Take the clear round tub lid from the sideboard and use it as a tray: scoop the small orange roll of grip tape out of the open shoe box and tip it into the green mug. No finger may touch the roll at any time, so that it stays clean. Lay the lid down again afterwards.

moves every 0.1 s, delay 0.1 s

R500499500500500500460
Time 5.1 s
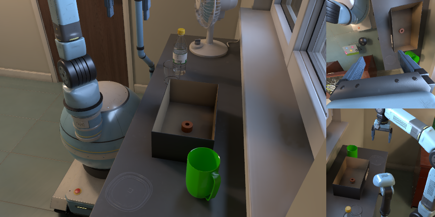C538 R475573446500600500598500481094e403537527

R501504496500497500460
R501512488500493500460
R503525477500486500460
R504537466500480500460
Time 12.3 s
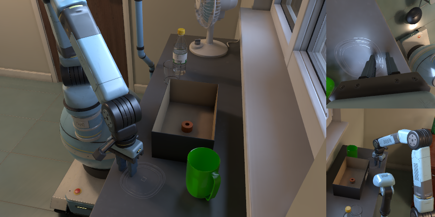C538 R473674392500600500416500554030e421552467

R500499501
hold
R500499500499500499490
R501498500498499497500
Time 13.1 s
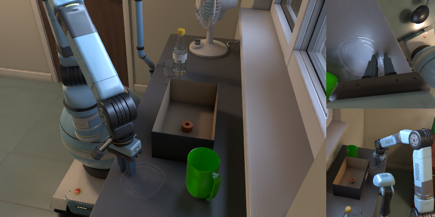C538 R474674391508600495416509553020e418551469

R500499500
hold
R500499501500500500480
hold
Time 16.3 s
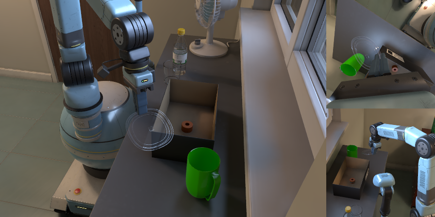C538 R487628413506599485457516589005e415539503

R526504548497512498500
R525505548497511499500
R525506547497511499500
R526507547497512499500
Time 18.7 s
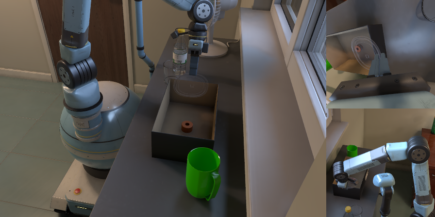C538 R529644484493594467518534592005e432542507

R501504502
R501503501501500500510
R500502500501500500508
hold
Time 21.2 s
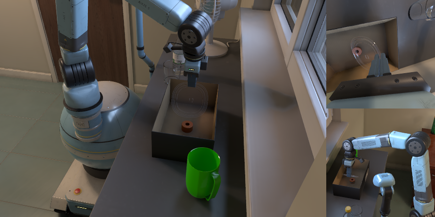C538 R526640458506596528519471594005e429545487

R501516508
R503513512
R503506514500500500500
R503503513
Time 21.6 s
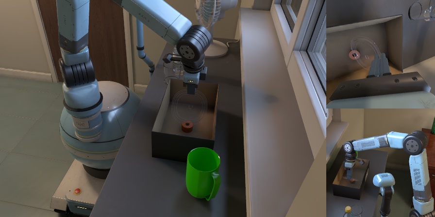C538 R526646461506595531519469593005e431546487

R502501514
R503501514
R503501514
R503502513
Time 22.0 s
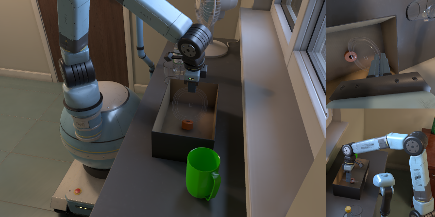C538 R527647466506595531519469593006e431545488

R503502513
R503503513
R501502507
R500501498
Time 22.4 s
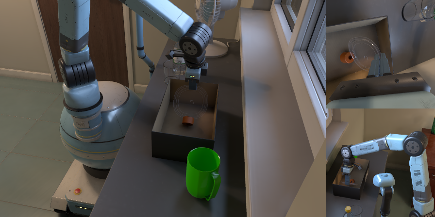C538 R528648472506595531518468593005e431545489

R499500493
R498500492
R499500495
hold
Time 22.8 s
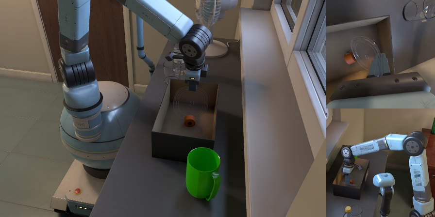C538 R528649469506595532519468593005e431546488

R500499500
hold
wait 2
R504502503498500500500
R507506503497500500500
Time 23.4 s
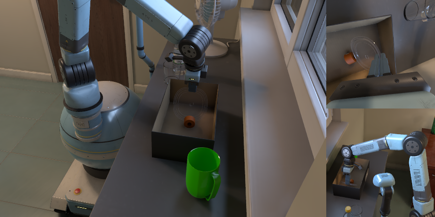C538 R528649469506595531519468593005e432546488

R504505494497500501500
R498501482
R495498477
R494499476
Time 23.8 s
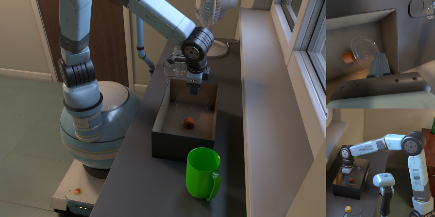C538 R529651465505596528519471594005e433547485

R495499476
R495499475
R494499476
R495499476
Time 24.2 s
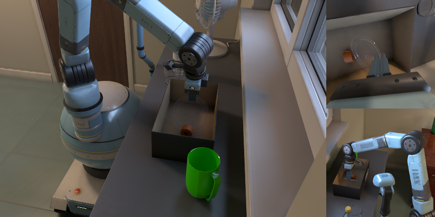C538 R527651454505596528519471594005e433548481

R495499476
R495499476
R495498476
R495499477
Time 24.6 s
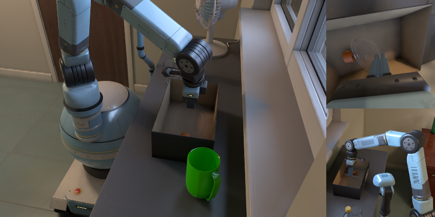C538 R524651444505596528519471594005e433550476

R496499481
R497499487
R498499494
hold
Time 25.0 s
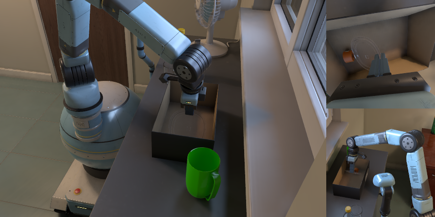C538 R523651436505596528519471594005e433552474

R500498500
hold
hold
hold
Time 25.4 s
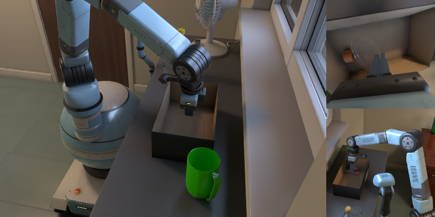C538 R523651436505596528519471594005e433551474

R499494502
R498488503500501500500
R499485503
R500487501
R499491498
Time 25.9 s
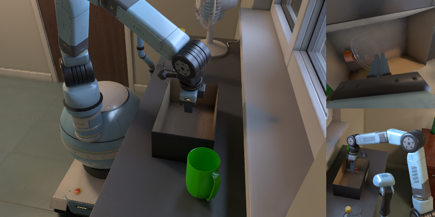C538 R522647437506596528520471594005e431550476

R498495495
R499496493
R499495492
R498495493
